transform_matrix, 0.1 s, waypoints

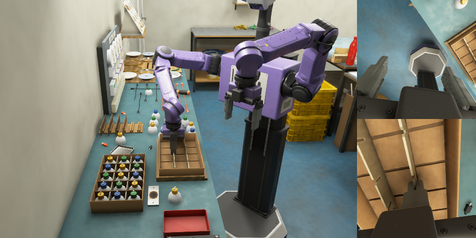R 504 -109 47, 0 0 -100, 75 -66 0, 2. L 536 243 338, 0 0 -100, 0 -100 0, 94. Base. Camera 1312 730 778, -63 -64 -44, -71 70 1
right matrix: 0.660 0.751 -0.005 0.504 0.751 -0.660 0.000 -0.109 -0.003 -0.003 -1.000 0.047; gripper: 0.002
left matrix: 1.000 0.000 0.000 0.536 0.000 -1.000 0.000 0.243 0.000 0.000 -1.000 0.338; gripper: 0.094
base: 0.000 0.000 0.000

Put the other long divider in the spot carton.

right matrix: 0.661 0.750 -0.003 0.504 0.750 -0.661 -0.004 -0.109 -0.005 0.001 -1.000 0.039; gripper: 0.000
